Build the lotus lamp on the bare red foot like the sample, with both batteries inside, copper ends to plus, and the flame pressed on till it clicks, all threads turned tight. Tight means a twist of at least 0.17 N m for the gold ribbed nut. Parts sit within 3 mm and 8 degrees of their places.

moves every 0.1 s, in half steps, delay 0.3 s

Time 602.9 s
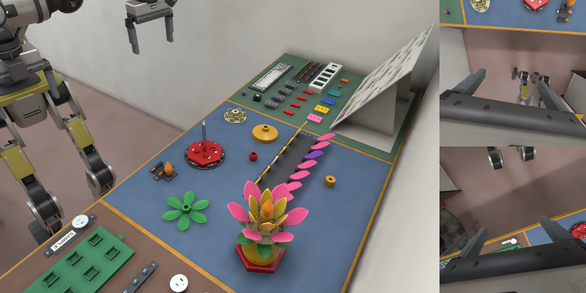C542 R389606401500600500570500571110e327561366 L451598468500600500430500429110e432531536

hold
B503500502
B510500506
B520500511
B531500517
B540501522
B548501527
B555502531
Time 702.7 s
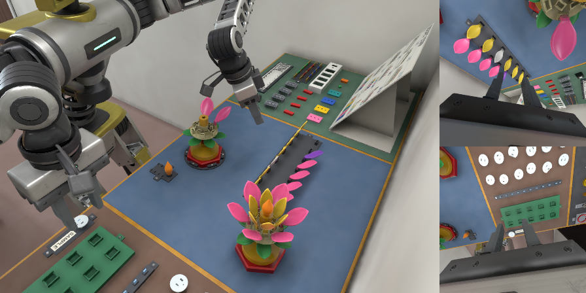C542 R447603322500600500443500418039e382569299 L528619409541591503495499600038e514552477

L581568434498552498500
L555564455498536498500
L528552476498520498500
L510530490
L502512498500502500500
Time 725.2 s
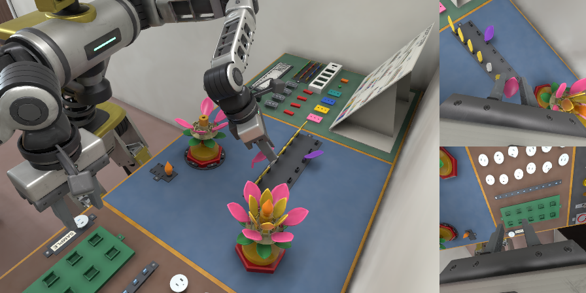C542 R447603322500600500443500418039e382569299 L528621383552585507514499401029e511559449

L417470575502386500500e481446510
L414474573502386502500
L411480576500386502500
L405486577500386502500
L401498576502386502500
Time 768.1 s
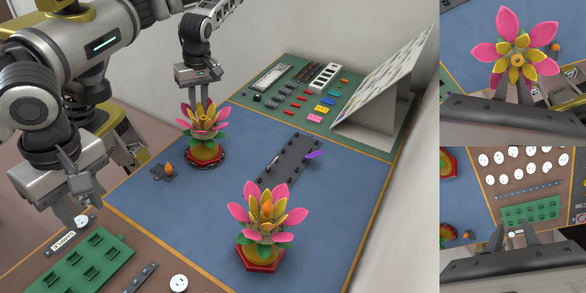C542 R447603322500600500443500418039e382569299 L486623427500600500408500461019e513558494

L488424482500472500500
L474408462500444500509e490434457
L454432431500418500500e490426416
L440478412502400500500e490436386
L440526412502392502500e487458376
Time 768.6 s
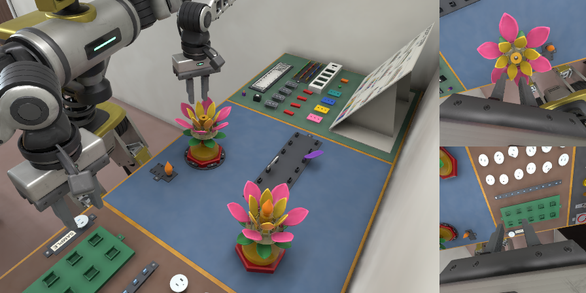C542 R447603323500600500443500418039e382569299 L485614426500600500411500454026e512553493

L448558422500388502500e482478387
L460586438498388500500e483496399
L468602451498390500500
L477616464498396500500
L485620476500408500500
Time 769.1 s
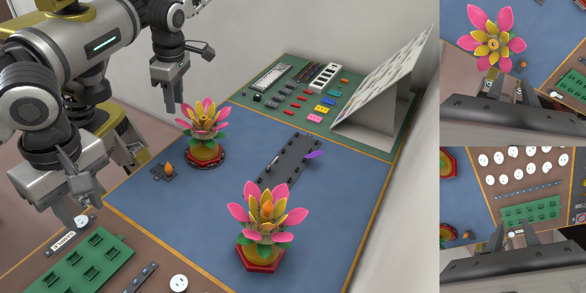C542 R447603322500600500443500418039e382569299 L472611406500600501480501402035e508539465

L491600487500436500500
L497568496498464500500
L500534500498484500500
hold
hold
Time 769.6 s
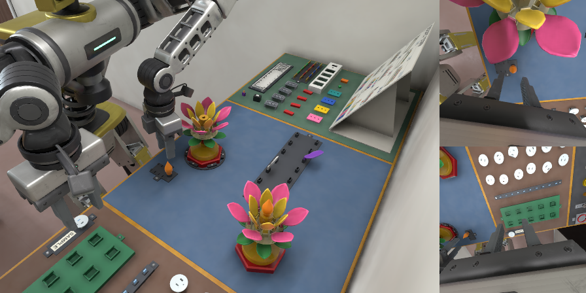C542 R447603322500600500443500418039e382569299 L466639397500600501560501420035e505547444

L500500500
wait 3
L500522500
L500544498
L498554498e495528474
L500550500
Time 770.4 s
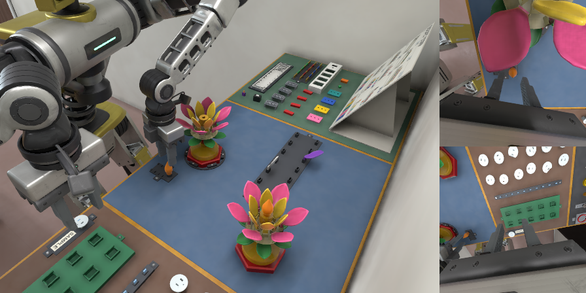C542 R447603322500600500443500418039e382569299 L466643397500600500566500425035e505549443

L500530500
L500510500500500500477
L500502500
hold
hold
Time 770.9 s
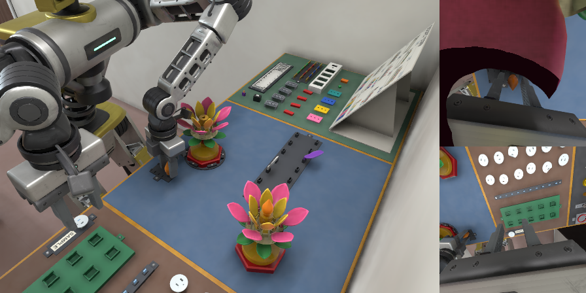C542 R447603322500600500443500418039e382569299 L466655397500600500566500424035e505555438

L500500500
L500484500
L500462500
L502430500
L502404502
L510390510
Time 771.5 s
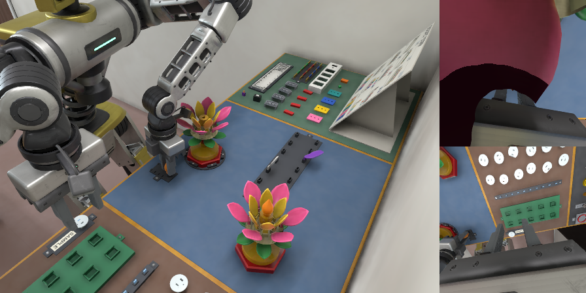C542 R447603322500600500443500418039e382569299 L466653396500600500566500425019e505555438

L520388519500500500500
L534392530e502446585
L547400544e503456599
L560418558e507474611
L572442566e507494613
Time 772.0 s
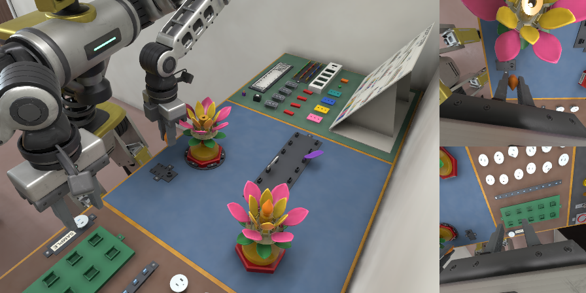C542 R447603322500600500443500418039e382569299 L469626399500600500566500425019e506541451

L574486565e509514600
L564526559e511530577
L542544537e512530541
L517542515e510520510
L505526503
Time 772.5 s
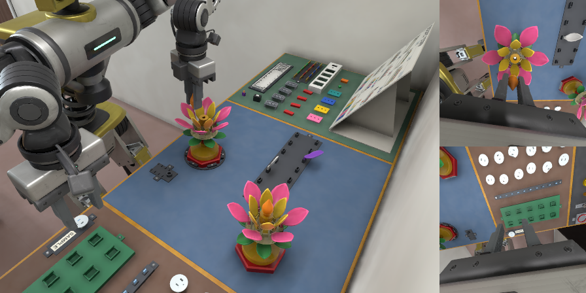C542 R447603322500600500443500418039e382569299 L486612415500600500566500425019e507537479

hold
hold
hold
hold
hold
hold
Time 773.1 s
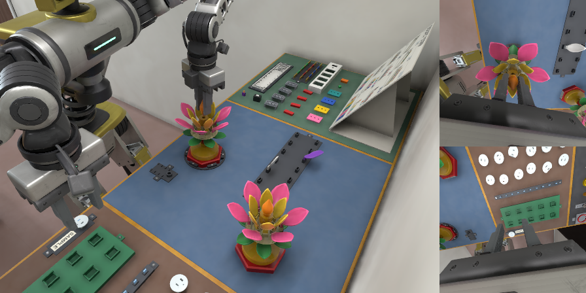C542 R447603322500600500443500418039e382569299 L489619418500600500566500425019e509541484

L500510498
L500520498
L500532500
L500536500
L500532500
L500520500
L500510500
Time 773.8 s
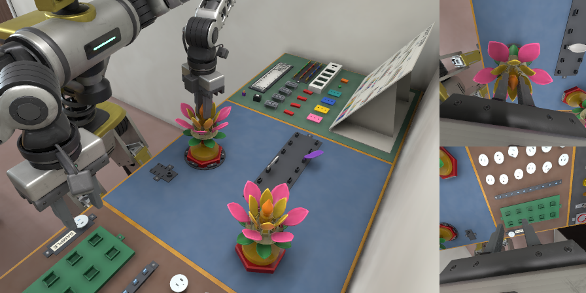C542 R447603323500600500443500418039e382569299 L489623418500600500566500425019e510543483

L500500500500500502504
L500498500
hold
hold
hold
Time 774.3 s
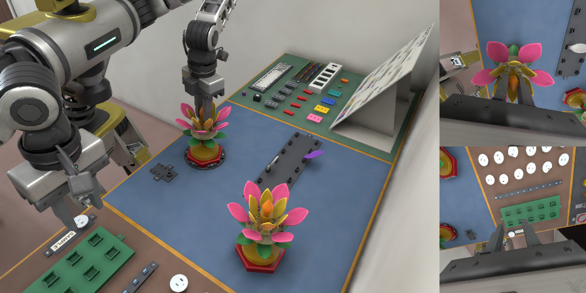C542 R447604322500600500443500418039e382569299 L489624418500600500566500425019e510544483

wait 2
L500498500500500500511
L500494500
L500478500
L500458502
L507430515e480470534
L513414534e472468558
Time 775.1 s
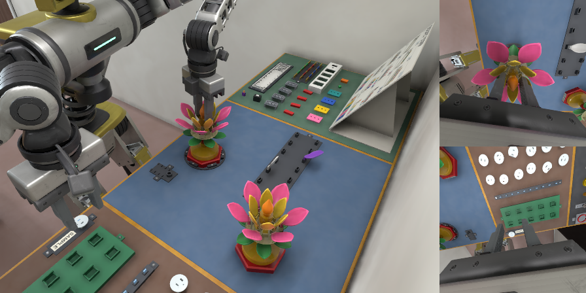C542 R447603322500600500443500418039e382569299 L489624418500600500566500425030e510544483

L525420566e467488594
L535440595e462514619
L542458614e455536629
L543468620e448550624
L544480622e442562613
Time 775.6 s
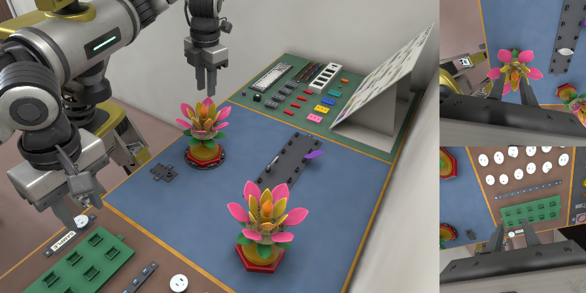C542 R447603322500600500443500418039e382569299 L492606426500600500566500425030e504538496

L546490622502502500500e440572599
L545502620e437578587
L544514612502500498500
L532526581
L517532548
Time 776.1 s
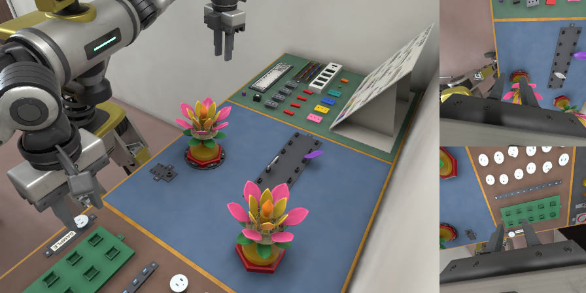C542 R447603322500600500443500418039e382569299 L503598457500600499565500424030e490553527

L508524521
hold
hold
hold
hold
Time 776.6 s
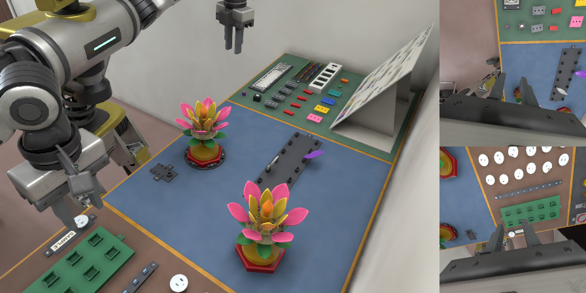C542 R447603322500600500443500418039e382569299 L510603475500600500565499424030e479566538

hold
hold
hold
hold
hold
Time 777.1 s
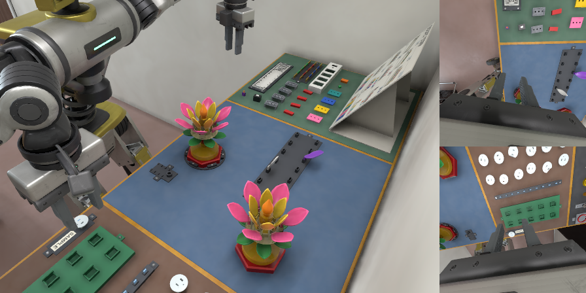C542 R447603322500600500443500418039e382569299 L510604475501600500565500424030e480566538

hold
hold
hold
hold
hold
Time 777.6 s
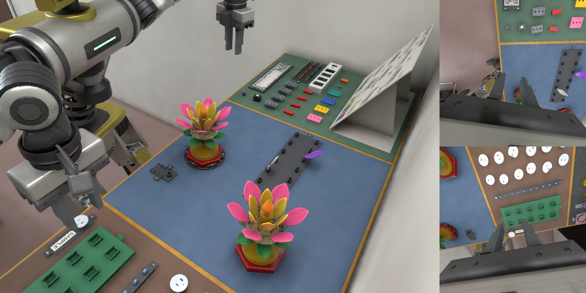C542 R447603322500600500443500418039e382569299 L510604475500600500565500424030e480566538

done
